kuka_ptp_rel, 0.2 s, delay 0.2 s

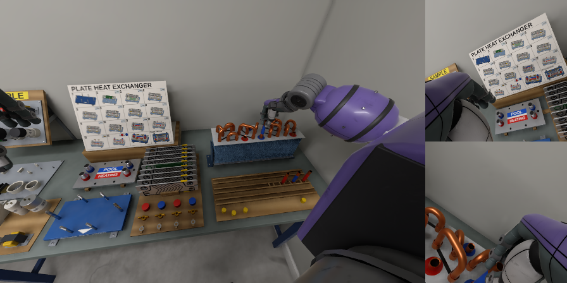R joints 5 72 11 114 49 -69 42, 433 -449 245, 6 -2 -100, 94 -34 6, 3, tips 15 39 124, 24 57 125, 6 57 125, -10 43 56. L joints 125 58 -82 127 -99 91 -111, 408 168 444, 0 0 -100, -100 0 0, 96, tips 15 12 123, 21 -106 124, 4 -106 125, -13 -107 122. Torso joints 517. Base. Head -27 44. Camera 102 -37 609, 64 -33 -70, -46 -89 0

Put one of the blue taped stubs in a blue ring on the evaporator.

R: PTP_REL {A1 0.05, A2 0.01, A3 -0.05, A4 -0.03, A5 0.01, A6 0.01, A7 -0.01}
R: GRIP(0.0)
R: SET_thumb({thumb_x -1.9, thumb_y -2.0, thumb_z 1.0})
R: SET_index({index_x -0.1, index_y 1.6, index_z -0.2})
